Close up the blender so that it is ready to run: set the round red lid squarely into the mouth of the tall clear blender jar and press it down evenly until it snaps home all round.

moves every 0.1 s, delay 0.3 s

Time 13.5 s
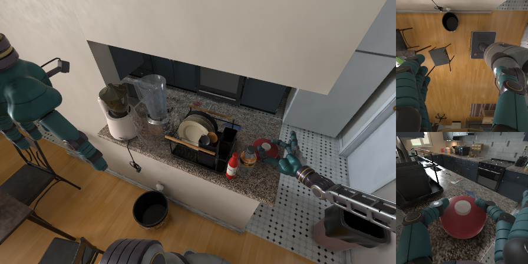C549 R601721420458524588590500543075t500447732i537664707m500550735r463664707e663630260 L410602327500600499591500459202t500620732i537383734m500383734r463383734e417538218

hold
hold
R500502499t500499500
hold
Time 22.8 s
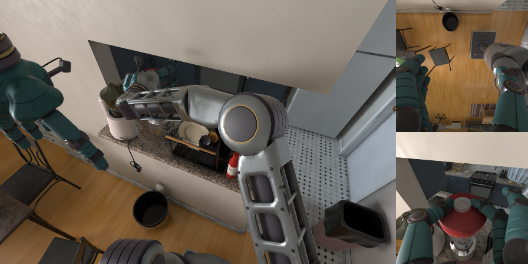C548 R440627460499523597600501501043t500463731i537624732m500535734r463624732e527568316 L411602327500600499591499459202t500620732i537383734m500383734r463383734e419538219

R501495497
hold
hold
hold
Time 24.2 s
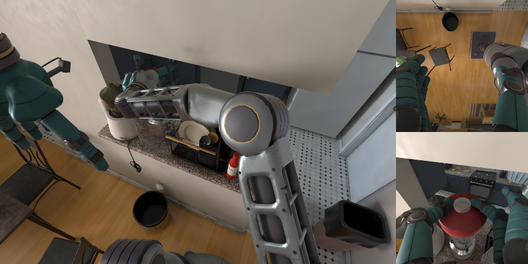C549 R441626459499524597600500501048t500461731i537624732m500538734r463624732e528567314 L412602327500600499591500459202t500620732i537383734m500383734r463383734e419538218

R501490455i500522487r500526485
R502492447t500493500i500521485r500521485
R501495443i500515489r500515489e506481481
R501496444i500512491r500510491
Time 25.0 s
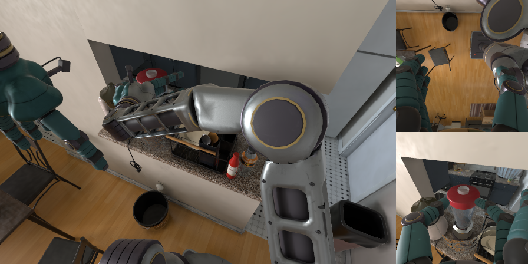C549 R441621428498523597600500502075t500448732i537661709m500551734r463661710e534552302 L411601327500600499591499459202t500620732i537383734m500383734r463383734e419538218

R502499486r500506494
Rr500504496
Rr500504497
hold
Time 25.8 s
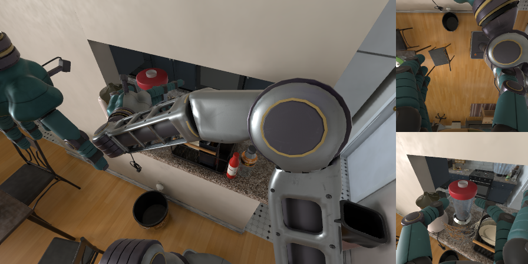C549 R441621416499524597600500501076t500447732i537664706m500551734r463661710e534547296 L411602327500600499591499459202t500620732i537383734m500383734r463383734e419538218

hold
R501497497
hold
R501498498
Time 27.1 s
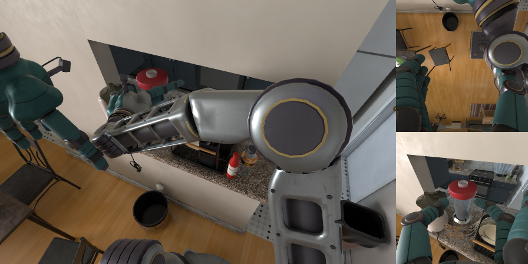C549 R441621415499524597600500501076t500447732i537664706m500551734r463664706e534547296 L411601327500600499591499459202t500620732i537383734m500383734r463383734e419538218

done
